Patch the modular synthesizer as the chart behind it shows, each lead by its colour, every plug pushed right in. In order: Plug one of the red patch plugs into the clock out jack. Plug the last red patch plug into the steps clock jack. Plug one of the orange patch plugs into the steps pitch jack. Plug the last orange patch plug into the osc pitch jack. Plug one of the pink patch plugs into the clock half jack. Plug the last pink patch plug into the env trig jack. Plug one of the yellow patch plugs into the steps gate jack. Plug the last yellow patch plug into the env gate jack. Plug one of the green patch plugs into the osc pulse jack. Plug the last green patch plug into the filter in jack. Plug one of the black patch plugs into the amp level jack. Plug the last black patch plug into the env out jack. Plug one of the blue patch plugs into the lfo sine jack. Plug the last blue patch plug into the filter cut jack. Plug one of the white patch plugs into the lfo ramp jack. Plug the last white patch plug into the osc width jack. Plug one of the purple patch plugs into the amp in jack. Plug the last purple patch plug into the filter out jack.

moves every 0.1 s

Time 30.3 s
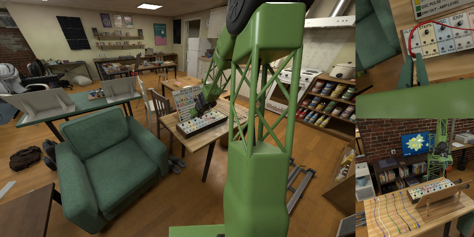C535 R521631435473584547585499552009e540485336 E498535

R489522497502500502500
R490526498501500501500
R491529497501500501500
R492530498501500501500
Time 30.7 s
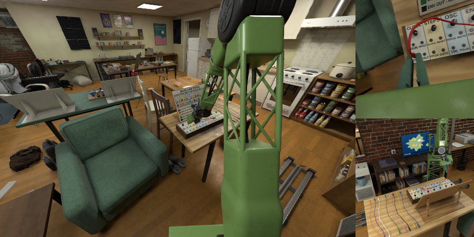C535 R517640434471583548585500552009e538490344 E498535

R494530500501500501500
R496526501
R498516501
R499506501
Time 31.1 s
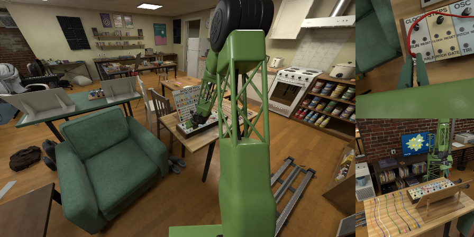C535 R514652434470582549585500552009e536496354 E498535

R500502500
hold
hold
hold
R500501501
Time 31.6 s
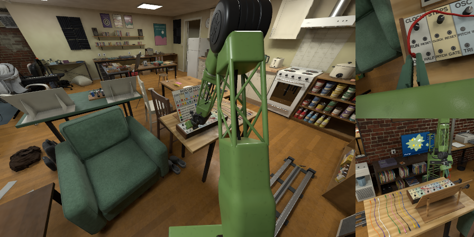C535 R514653434470582549585500552009e536496354 E498535

R500503502
R501505502
R501506501
R500505500
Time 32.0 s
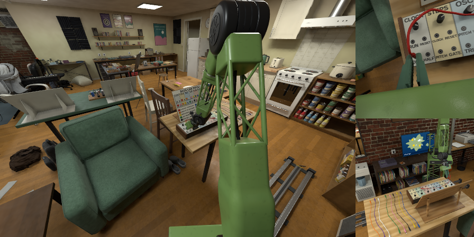C535 R514654435470582549585500552009e536498356 E498535

R499505500
R500505500
R500505500
R500505500
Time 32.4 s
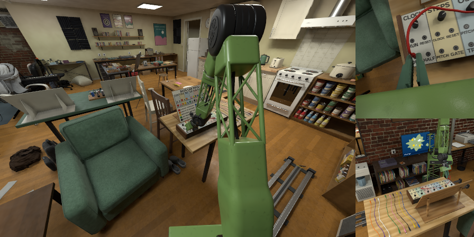C535 R514657435470582549585500552009e536499358 E498535

R500505500
R500506500
R500507500
R500507500
